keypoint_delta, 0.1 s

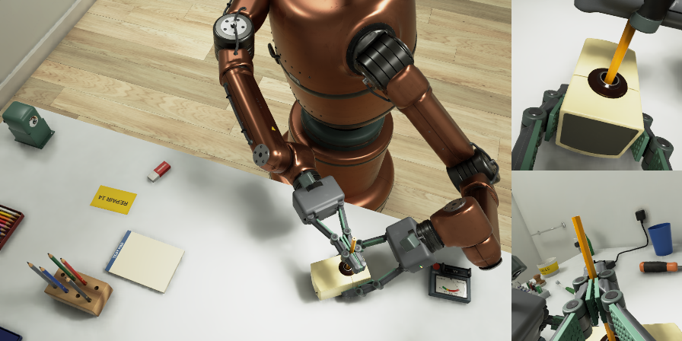R 172 850 340, 41 -2 -91, -91 5 -41, 0. L 171 967 358, -81 55 -21, -24 1 97, 65. Camera 993, -2 84 55, 100 2 0

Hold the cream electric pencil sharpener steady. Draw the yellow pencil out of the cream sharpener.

R502489501504501502496502498 L497507499508508493504510512
